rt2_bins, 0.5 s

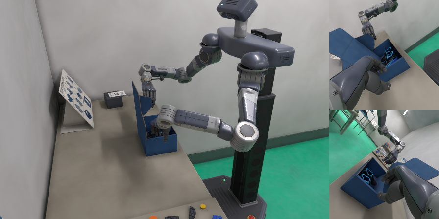R 457 -174 142, 21 40 -89, -9 92 39, 32, tips 15 23 125, 21 70 126, 4 70 125, -12 71 122, -27 72 109. L 469 142 127, -2 -13 -99, 1 99 -13, 33, tips 15 -24 124, 21 -70 126, 4 -73 127, -12 -71 122, -27 -73 109. Base. Camera 747 1167 816, -24 -86 -46, -96 28 -2

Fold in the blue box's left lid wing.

0 127 126 98 113 171 123 170 128 128 128 128 128 128 128 128 128 128 128 128 128 128 128 171 182 152 73 137 129 171 128 128 128 128 128 128 128 128 128 128 128 128 128 128 128 128 128 128
